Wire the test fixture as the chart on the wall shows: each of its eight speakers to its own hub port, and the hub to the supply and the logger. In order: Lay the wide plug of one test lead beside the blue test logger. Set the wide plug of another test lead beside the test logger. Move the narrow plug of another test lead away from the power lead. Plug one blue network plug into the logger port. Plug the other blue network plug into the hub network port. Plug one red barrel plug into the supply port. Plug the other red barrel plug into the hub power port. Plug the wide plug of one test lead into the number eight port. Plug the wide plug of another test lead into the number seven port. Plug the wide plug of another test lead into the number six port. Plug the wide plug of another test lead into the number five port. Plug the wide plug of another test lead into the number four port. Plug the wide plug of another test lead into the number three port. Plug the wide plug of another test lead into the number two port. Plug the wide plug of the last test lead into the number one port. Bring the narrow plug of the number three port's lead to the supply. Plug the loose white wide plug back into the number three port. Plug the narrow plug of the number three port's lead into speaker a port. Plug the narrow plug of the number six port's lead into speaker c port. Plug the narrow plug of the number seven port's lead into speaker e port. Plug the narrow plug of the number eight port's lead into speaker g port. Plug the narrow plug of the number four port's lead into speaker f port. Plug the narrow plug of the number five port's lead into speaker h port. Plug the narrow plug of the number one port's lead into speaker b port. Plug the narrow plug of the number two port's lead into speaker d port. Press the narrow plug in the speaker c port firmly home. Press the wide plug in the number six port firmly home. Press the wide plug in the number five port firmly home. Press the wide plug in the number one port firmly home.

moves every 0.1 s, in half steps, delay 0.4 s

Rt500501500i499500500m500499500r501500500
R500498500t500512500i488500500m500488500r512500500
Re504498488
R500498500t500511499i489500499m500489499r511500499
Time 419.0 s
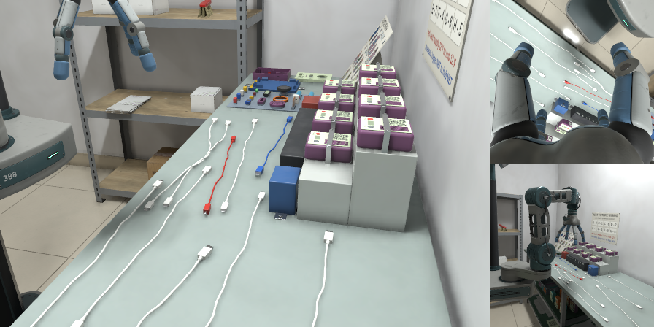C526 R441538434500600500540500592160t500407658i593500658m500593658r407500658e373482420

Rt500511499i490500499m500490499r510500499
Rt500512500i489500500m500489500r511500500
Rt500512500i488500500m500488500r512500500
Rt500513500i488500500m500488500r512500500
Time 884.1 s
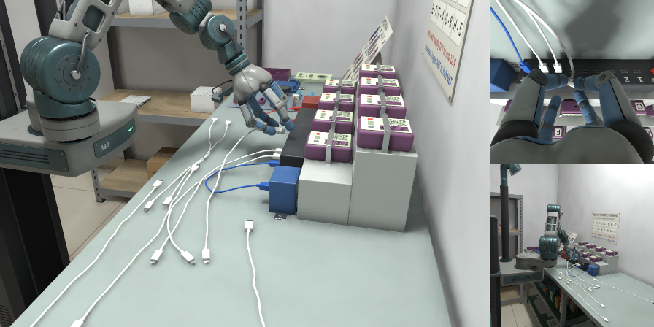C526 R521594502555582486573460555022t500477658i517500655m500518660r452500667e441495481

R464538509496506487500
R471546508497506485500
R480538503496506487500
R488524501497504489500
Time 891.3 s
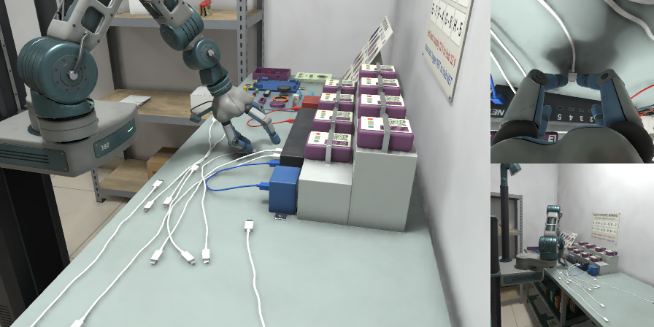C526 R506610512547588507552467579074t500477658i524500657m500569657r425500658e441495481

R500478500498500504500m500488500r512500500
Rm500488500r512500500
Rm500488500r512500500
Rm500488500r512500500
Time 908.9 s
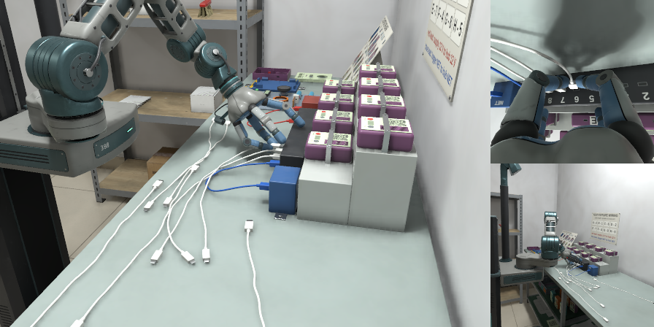C526 R520607502561572468578450536084t500480657i521500657m500583658r413500658e446507498

hold
R502500501
R504500500
R507500499
R510500498
R510500498
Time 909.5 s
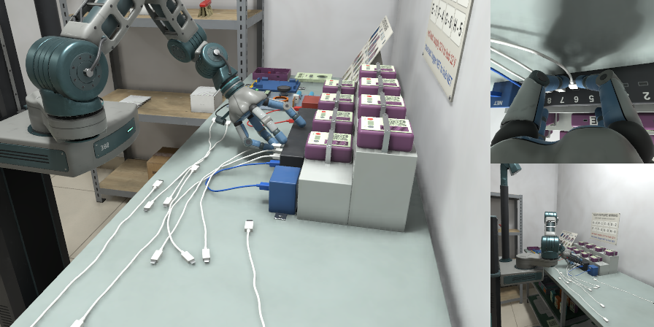C526 R520607502562572468578449537084t500480657i521500657m500583658r413500658e446507498

hold
R503498499
hold
hold
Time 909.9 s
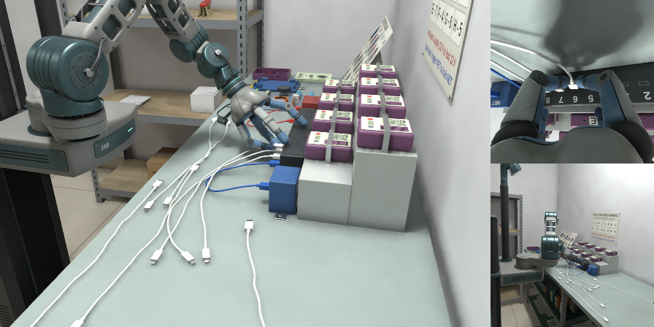C526 R521607502562572468578449537084t500480657i521500657m500583658r413500658e447507498

hold
R503500499
R505498498
R508498497
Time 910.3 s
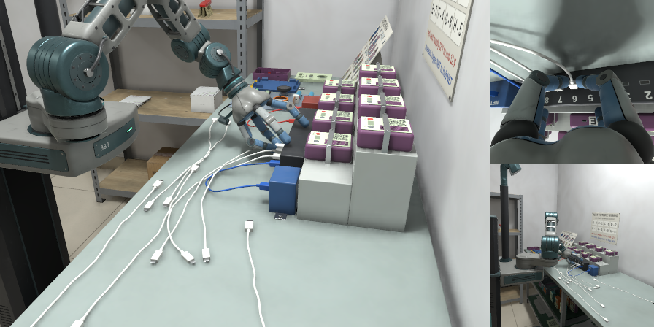C526 R522607502561572468578450537084t500480657i521500657m500583658r413500658e447507498

R511496497
R512498495
R512498495
hold
hold
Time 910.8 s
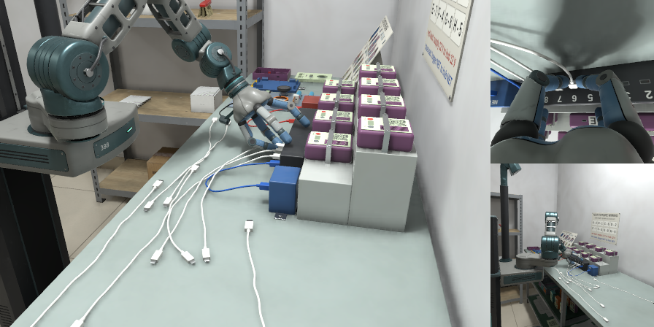C526 R522606502561572468578450537084t500480657i521500657m500583658r413500658e448507497

hold
hold
R503500495t500507497i487500494
R502500496
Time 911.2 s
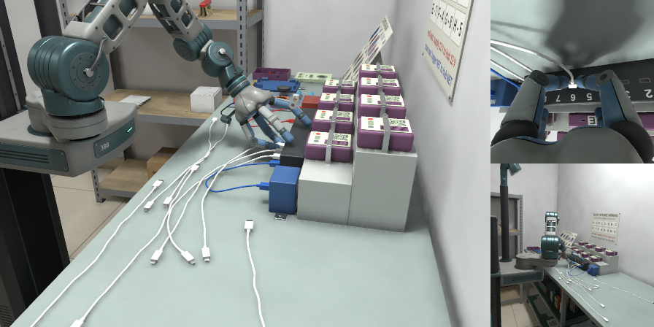C526 R523606502561572468578450537084t500480656i521500657m500583658r413500658e448507497

R501500498
hold
R502500496
hold
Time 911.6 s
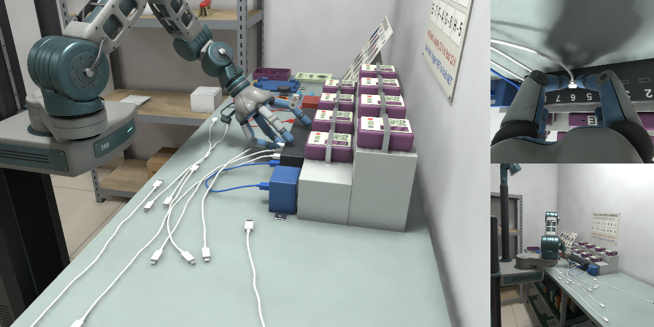C526 R523606502561572468578450537084t500480656i521500657m500583658r413500658e448507497

hold
Rt500496502i503500500
Rt500494503
Rt500494503i503500500
Ri503500500
Rt500502499
Rt500504498i503500500
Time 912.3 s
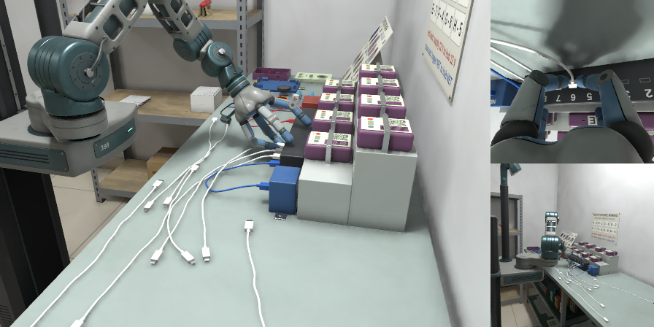C526 R523606502562572468578450537086t500478658i524500657m500583658r413500658e448507497

hold
hold
hold
R497500501
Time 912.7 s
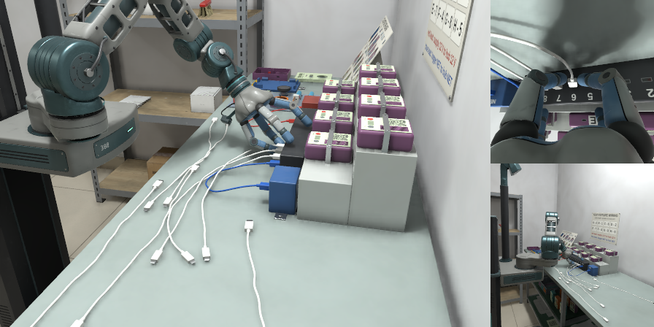C526 R524606502562572468578449537089t500475659i527500657m500583658r413500658e448507497

R493500501500498500500
R488500501498490499500
R484500501498482499500
R481500502496474498500
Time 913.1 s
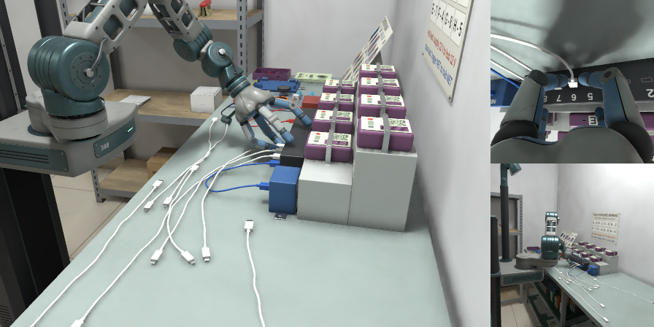C526 R524606502562572468578449537087t500477658i528500657m500583658r413500658e448507497

R481500502496472498500
R486500502497476501500
R493500501500484500500
R496500500500492500500
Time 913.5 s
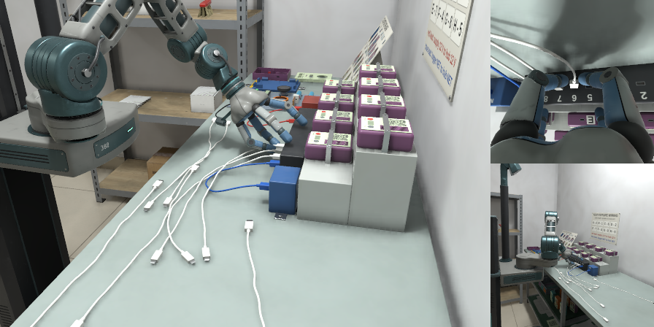C526 R521606502565571473574450544087t500477658i528500657m500583658r413500658e446506496

R498500499
hold
R500500500500500500500
hold
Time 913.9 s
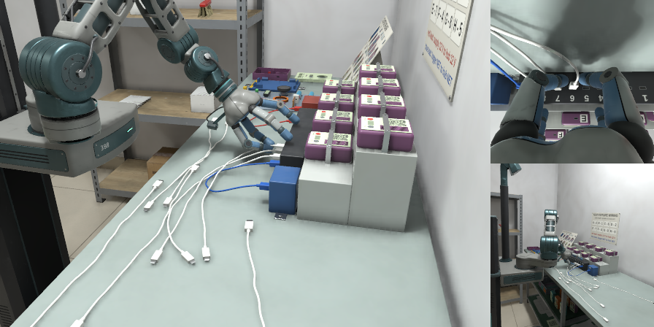C526 R518606503569571482566450556087t500477658i528500657m500583658r413500658e443503493

R502500501
R503502504
R502502505
R501502507
R502502505
R501502503
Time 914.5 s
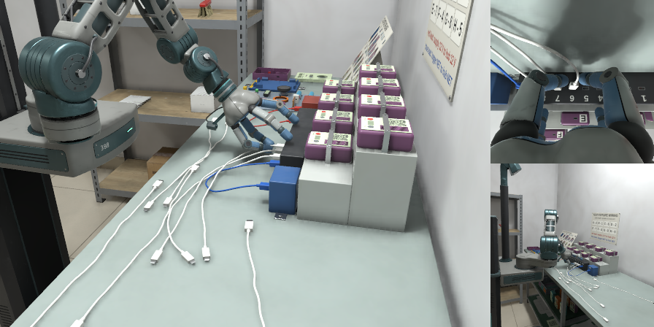C526 R519606503569571482566450556087t500477658i528500657m500583658r413500658e443503493

hold
hold
Rt500509500i493500501
hold
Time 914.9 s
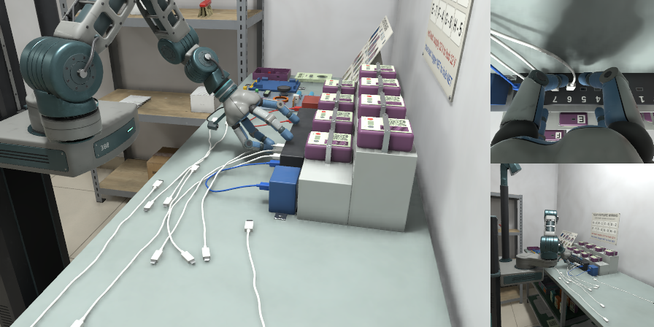C526 R519607504569570482566450556087t500477658i528500657m500583658r413500658e443504494

Ri493500501
Ri493500501
Ri492500499
Rt500501499i493500499
Rt500502499
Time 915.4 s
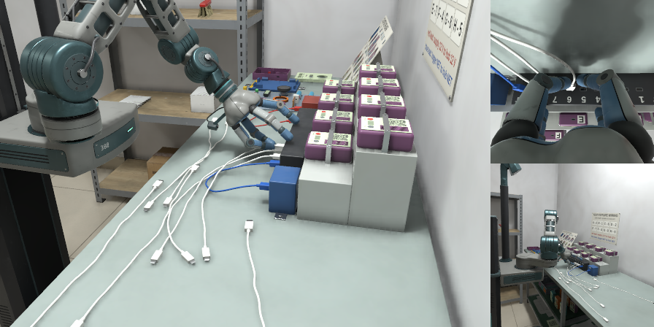C526 R519607504569571482566450556079t500485658i523500658m500583658r413500658e443504494

Rt500502499
Rt500502499
hold
hold
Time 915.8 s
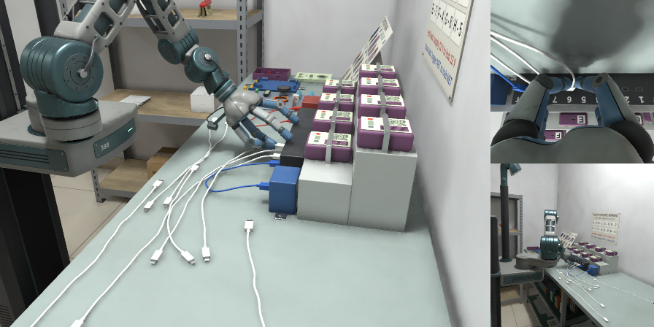C526 R519607504569571482566450556078t500486658i517500659m500583658r413500658e443504494

R501500498t500501499
R502500496
R504498493
R507498490t500500501i495500498
R510498489i492500496
R513498491t500501501i490500495
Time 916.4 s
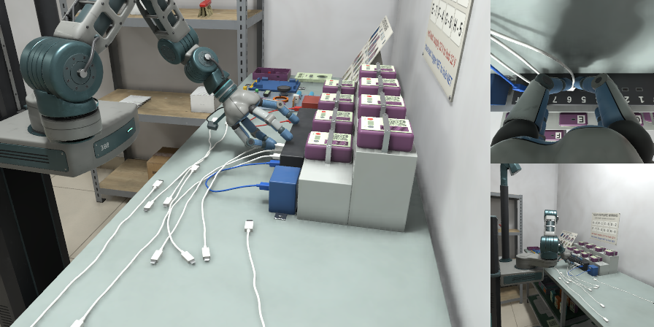C526 R519607504569571482566450556078t500486657i516500659m500583658r413500658e443504494

R517498493t500503500i489500495
R522498493t500505499i489500495
R522498493t500506497i488500494
R522498493t500508496i488500494
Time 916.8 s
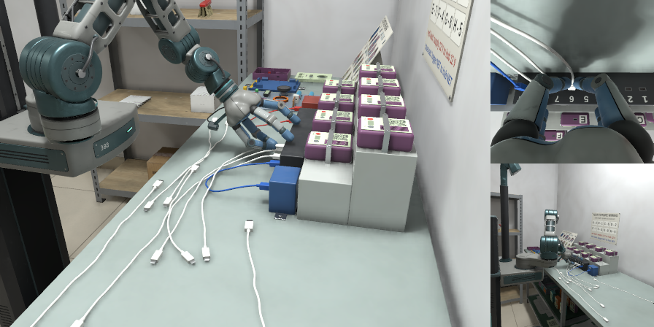C526 R519607503568571482566451557079t500485658i515500658m500583658r413500658e443503493

hold
Rt500502498i500500501
Rt500503498
Rt500504497i499500500
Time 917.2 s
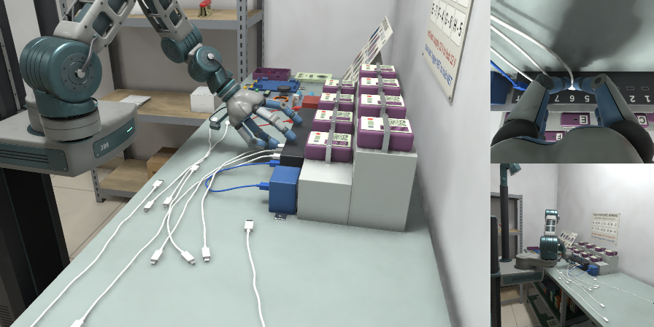C526 R520606502568571482566451557079t500485659i514500657m500583658r413500658e444503492

Rt500507497i498500499
R513500496t500509497i496500499
R511500497t500510497i495500498
R505500498
R503500499
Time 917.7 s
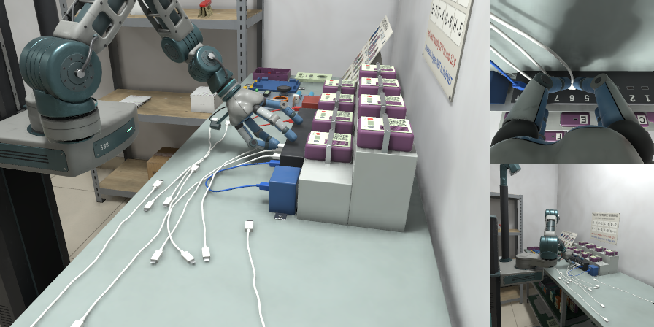C526 R521606502568571483566451557080t500484658i515500658m500583658r413500658e444503492

R502500501
R500500500
hold
hold
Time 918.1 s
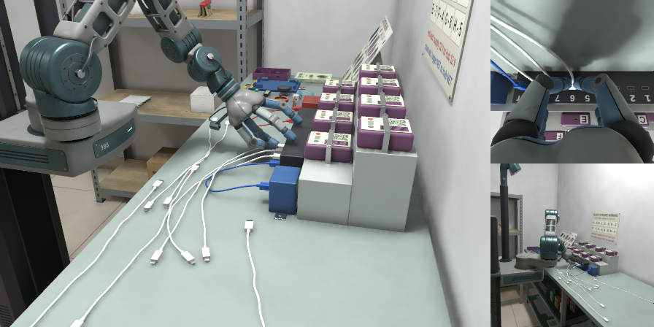C526 R520606502568571482566450556078t500486658i515500658m500583658r413500658e444503492

R502500501t500488499i507500500
Rt500490498
Rt500490498i507500500
Rt500492500i507500500
Rt500497501i504500500
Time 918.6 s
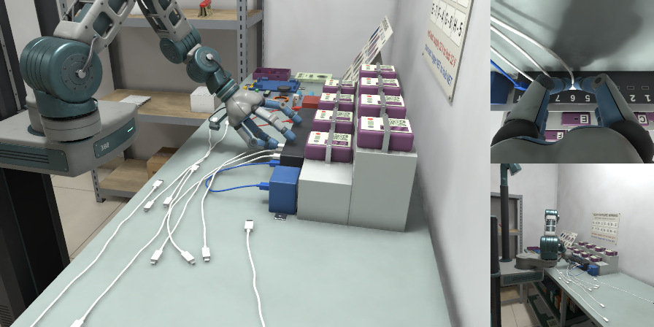C526 R520606502569571482566450556077t500487658i515500658m500583658r413500658e444503492

Rt500500502i502500500
Rt500502501
Ri499500500
Rt500501500
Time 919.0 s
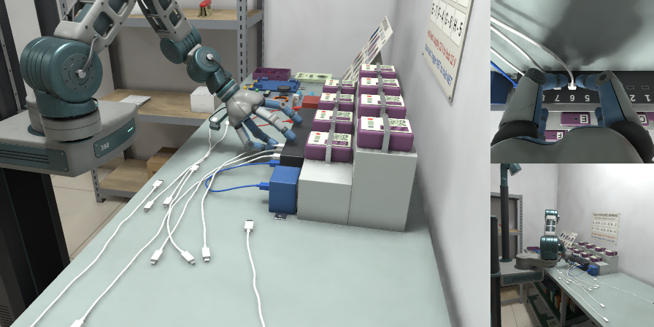C526 R520606502569570482566450556090t500474656i524500658m500583658r413500658e444503492

Rt500501500
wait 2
R497496501
R497488501
R497478501501500507500
R498470499503500515500
R503468499508500529500
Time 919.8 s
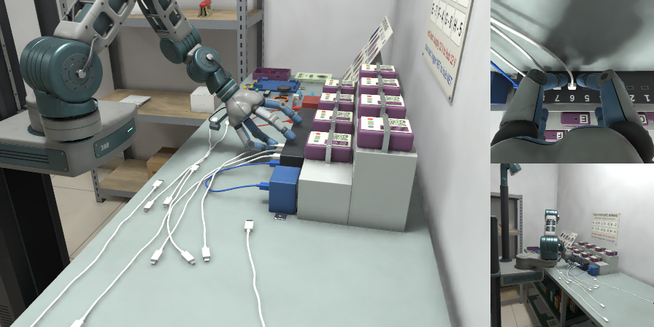C526 R520606502569571482566450556088t500476658i524500658m500583658r413500658e444503492

R510466498510500541500
R515466497512500547500
R515470497512500547500
R513476497509498536500
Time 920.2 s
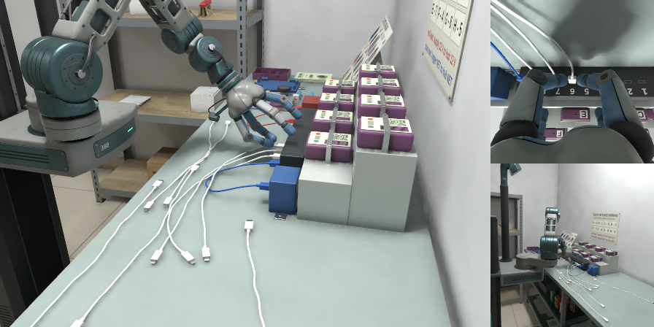C526 R519601502560578484571456555088t500476658i524500658m500583658r413500658e443497486

R510484498506498523500
R503492499503500513500
hold
R500500500
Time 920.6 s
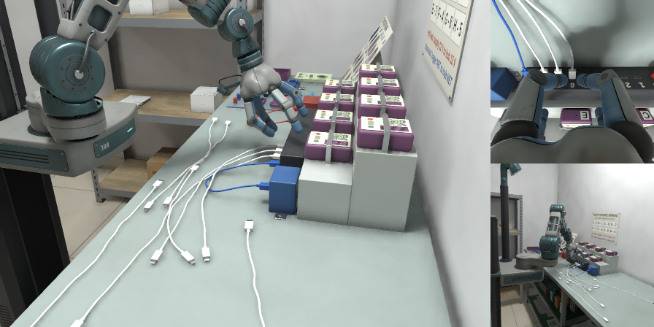C526 R522595502534594491581476553088t500476658i524500658m500583658r413500657e448494478

hold
R498500499m500495500r506500500
R486500497500494500500m500489500r512500500
R471498492501488498500m500489500r512500500
R453498487501478498500m500489500r511500500
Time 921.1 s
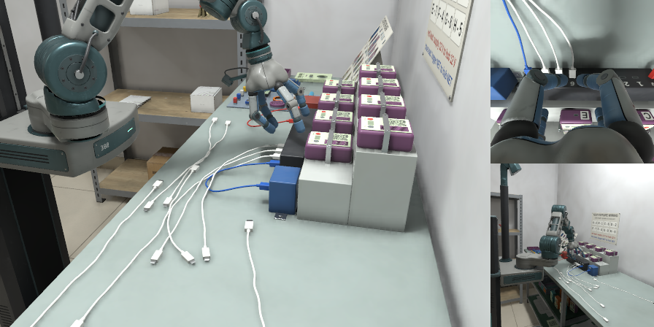C526 R522594502528596492583480553088t500476658i524500658m500583658r413500657e450494477

R440496485499470497500m500489500r511500500
R440498485499464497500m500489500r511500500
R449498485501462498500m500489500r511500500
R457500487501462498500m500489500r511500500
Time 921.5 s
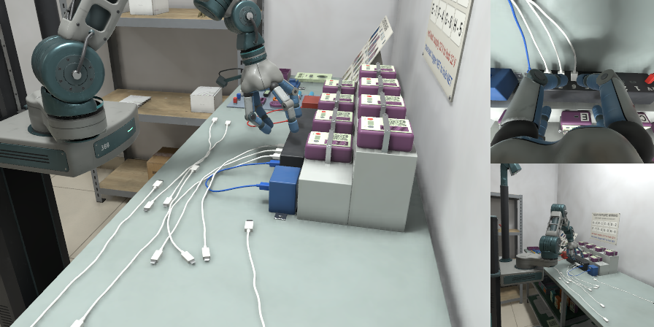C526 R516594500530595495577479560077t500476658i524500658m500572658r426500658e445492474

R461500489502462496500m500488500r511500500
R462500492502460496500m500488500r512500500
R463500490501460498500m500488500r512500500
R463500490501462498500m500487500r512500500
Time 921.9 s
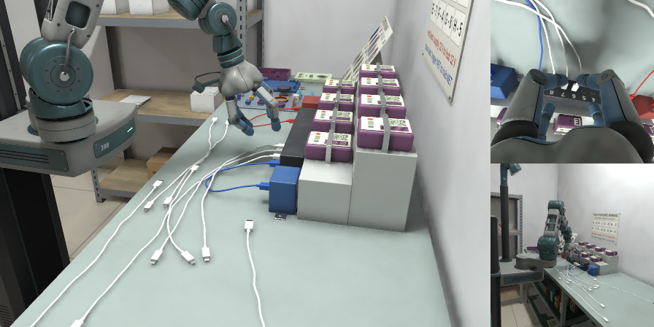C526 R505593498533594503558477579063t500476658i524500658m500558658r439500658e434488467

R463500490502462496500m500487500r512500500
R463500490502462496500m500487500r513500500
R463500488503462499500m500487500r513500500
R463500488503462499500m500489500r513500500
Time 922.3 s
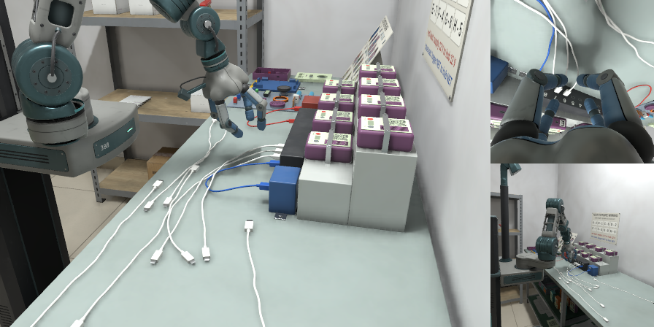C526 R497593496533594513532476592049t500476658i524500658m500544658r453500658e427485461

R462500487503462499500m500494500r511500500
R463502490504460497500m500496500r506500500
R463506490504460497500r504500500
R459512488503462499500
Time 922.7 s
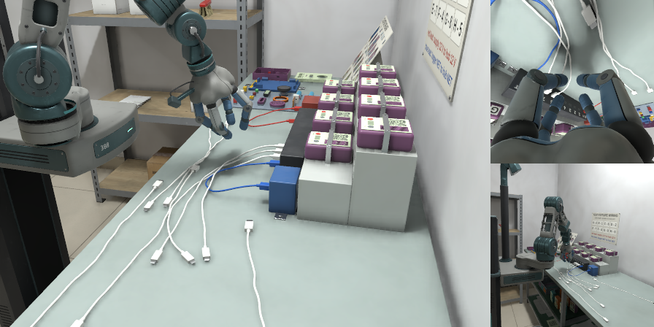C526 R489593494529593524504474596033t500476658i524500658m500528658r468500658e421484456

R455520486503462499500e495508488
R454528488503464499500e503510490
R456530489503466499500e509508491
R468524493503474499500e508506493
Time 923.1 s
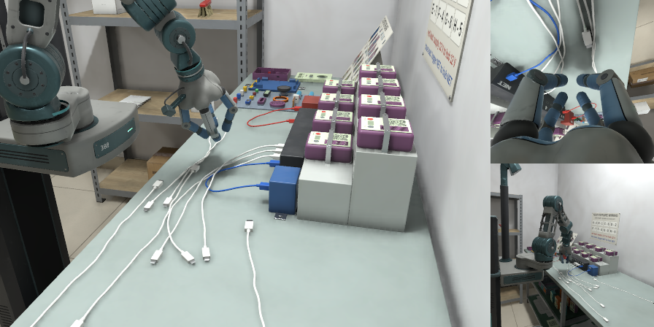C526 R481594492524592532479472594030t500476658i524500658m500525658r475500658e418484453

R479516494502482501500e507506495
R488508496
hold
R500500500500500500500
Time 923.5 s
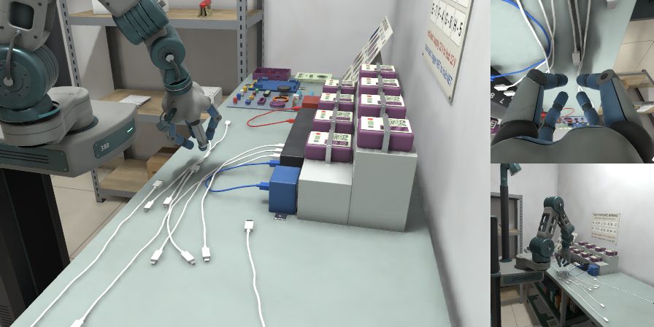C526 R471600490515591540454471584030t500476658i524500658m500524658r476500658e419486451

hold
R500502500
R504506505
R511510510
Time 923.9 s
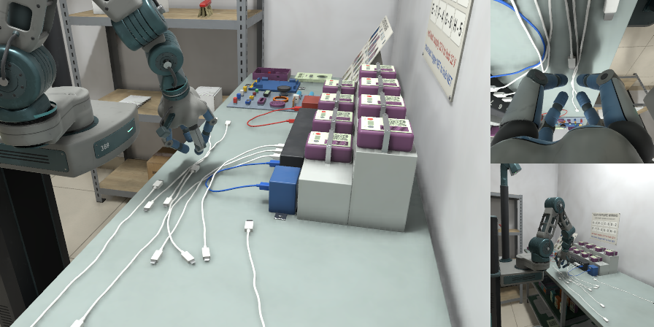C526 R470601489513591540451470582030t500476658i524500658m500524658r476500658e419486451

R522516518
R531522523
R534528526
R534528526
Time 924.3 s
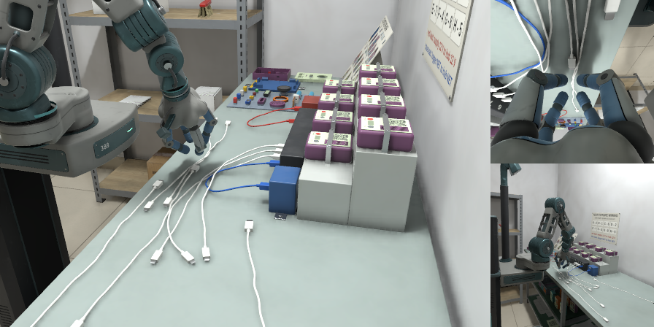C526 R471602490513591540451470582030t500476658i524500658m500524658r476500658e421487451

R527526523
R520524517
R511520510
R503516504
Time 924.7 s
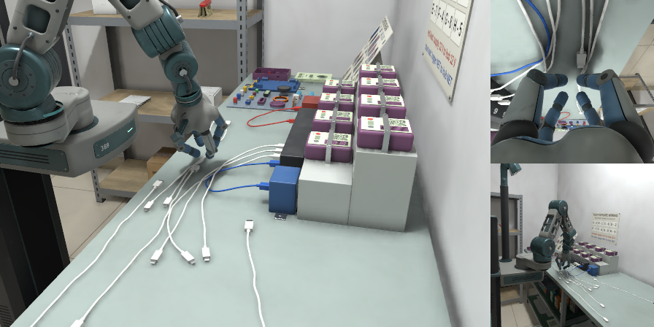C526 R476607495512591540451470582030t500476658i524500658m500524658r476500658e429489454

R497512501
R493508501
R487504504
R478504504i501500500
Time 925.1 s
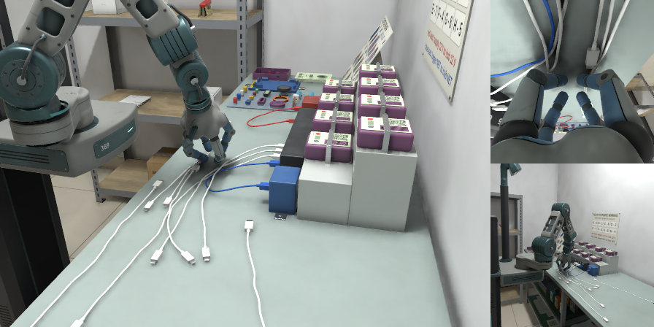C526 R480612498513591540451470582030t500476658i524500658m500524658r476500658e437493457

R472502506i502500500
R468502506
R469502509i503500500
R472498506t500498501
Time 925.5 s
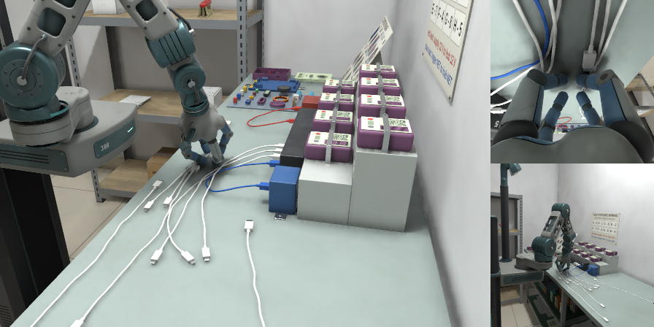C526 R478613499513590540451470582029t500476657i523500657m500524658r476500658e437493457

R483490503i503500501
R493482496i501500501
R497472485t500500499
R498464472i499500500
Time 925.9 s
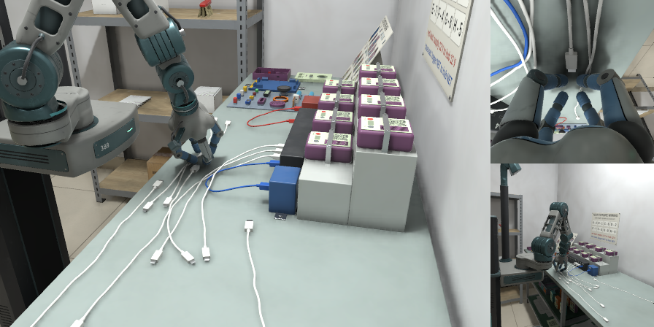C526 R471613500513591540451471582029t500476657i524500657m500524658r476500658e433491458

R496460460t500501500
R495464457
R496474464
R497484476
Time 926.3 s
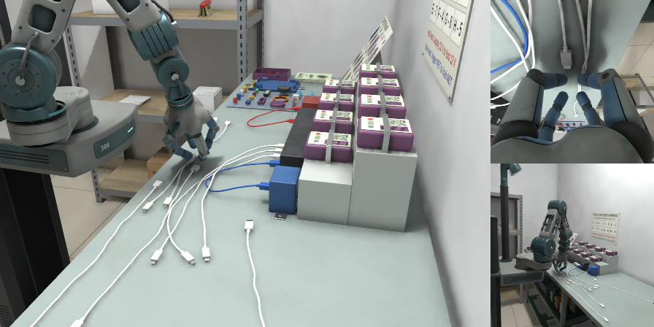C526 R470608497513591540451471582030t500475657i525500658m500524658r476500658e427488455

R499492488
hold
hold
hold
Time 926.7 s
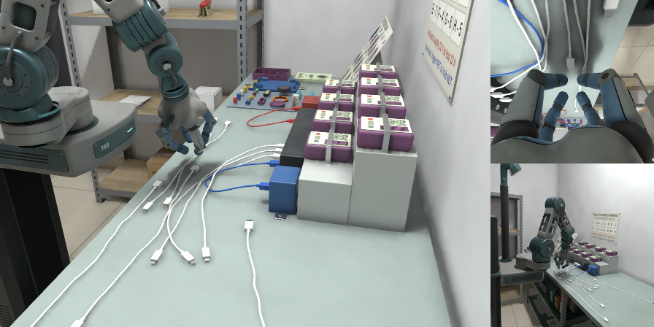C526 R469602489513591540451470582029t500476658i525500658m500524658r476500658e420486451

hold
R502500501499498502500
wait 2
R499500502
hold
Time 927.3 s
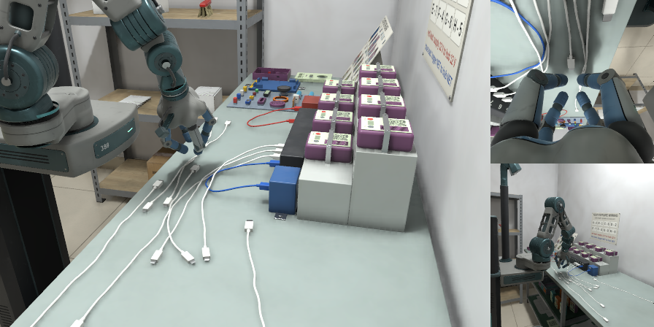C526 R469601489513591540451470582029t500476658i525500658m500524658r476500658e420486451

hold
hold
R501506498501500498500
R502514496500500496500
R501524494498500495500e505514503
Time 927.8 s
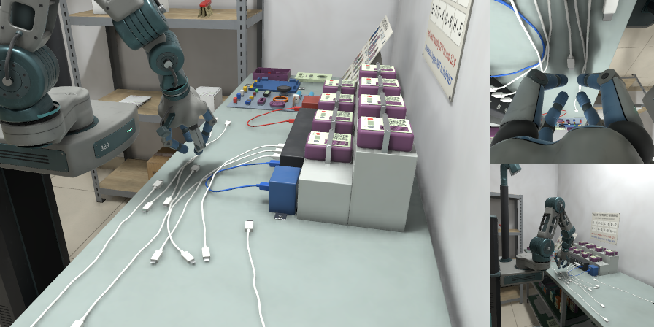C526 R469601489512591540451470582029t500476658i525500658m500524658r476500658e420486451

R501530494496498494500e504520505
R498534495499498493500e513514502
R499532497500500496500
R501526498
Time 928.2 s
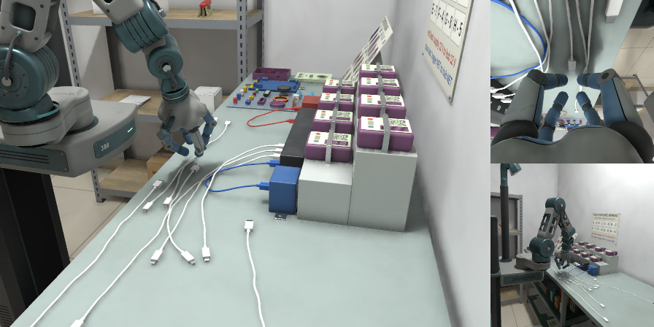C526 R470603489513591540450471582029t500476658i525500658m500524658r476500658e421486451

R500518500
R500510500
hold
R500502500
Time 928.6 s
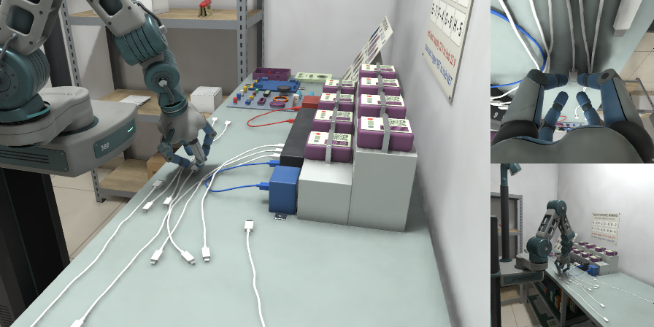C526 R470610488516590540448474581029t500476658i525500658m500524658r476500658e424490451

hold
hold
hold
Rt500506500i494500500m500494500r506500500
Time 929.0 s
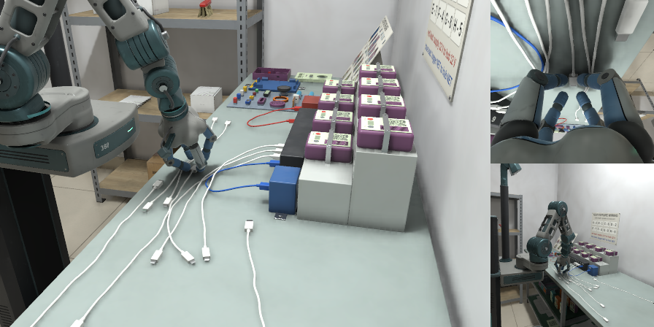C526 R470612488517590539448474582029t500476658i525500658m500524658r476500658e427491452

hold
Rt500506500i494500500m500494500r506500500
Rt500506500i494500500m500494500r506500500
Rt500506500i494500500m500494500r506500500
Rt500506499i494500499m500494499r506500499
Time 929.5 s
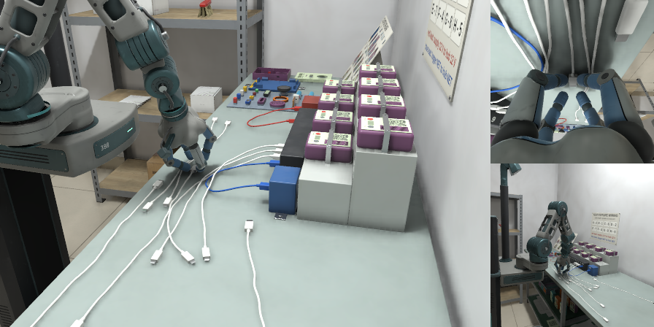C526 R470612488516590539448474582024t500479658i522500658m500522658r478500658e427491452

Rt500501499i498500499m500493499r506500499
Rm500494500r506500500
Rm500495500r505500500
Rt500502499
